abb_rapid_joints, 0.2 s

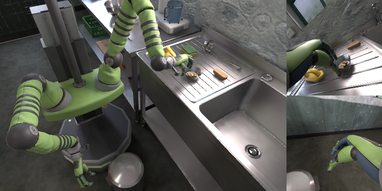R joints 5 71 -1 133 12 -81 19, 508 -151 523, 38 31 -87, 81 -57 15, 43, tips 15 11 146, 23 70 144, 6 70 144. L joints 41 2 35 130 93 -91 -46, 394 544 972, -9 50 -86, 14 -85 -51, 42, tips 15 -13 146, 23 -70 144, 6 -69 143. Torso joints 322. Camera 1004 -81 1654, -60 34 -73, 50 87 0
T_ROB_R: MoveAbsJ [5.1,71.3,-0.8,133.4,12.2,-81.5,19.2], vmax, fine, tool0;
T_ROB_R: g_MoveTo 43.5;
T_ROB_R: Set_thumb [15.2,11.5,146.3];
T_ROB_R: Set_index [23.1,69.8,143.6];
T_ROB_R: Set_middle [6.0,70.1,143.5];
T_ROB_L: MoveAbsJ [41.4,1.6,35.2,129.6,93.0,-91.1,-45.7], vmax, fine, tool0;
T_ROB_L: g_MoveTo 41.6;
T_ROB_L: Set_thumb [15.2,-12.7,146.4];
T_ROB_L: Set_index [23.0,-69.6,144.0];
T_ROB_L: Set_middle [5.9,-69.1,143.2];
Set_torso [322.1];

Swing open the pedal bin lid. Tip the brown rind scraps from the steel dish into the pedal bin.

T_ROB_R: MoveAbsJ [12.2,86.2,-4.4,122.9,-2.7,-91.3,24.6], vmax, fine, tool0;
T_ROB_R: g_MoveTo 43.4;
T_ROB_R: Set_thumb [15.3,11.9,146.2];
T_ROB_R: Set_index [23.1,69.7,143.4];
T_ROB_R: Set_middle [6.0,69.5,143.7];
T_ROB_L: MoveAbsJ [39.7,1.6,33.5,129.6,92.9,-91.0,-45.5], vmax, fine, tool0;
T_ROB_L: g_MoveTo 41.8;
T_ROB_L: Set_thumb [15.3,-12.3,146.3];
T_ROB_L: Set_index [23.5,-69.7,143.9];
T_ROB_L: Set_middle [5.9,-69.3,143.2];
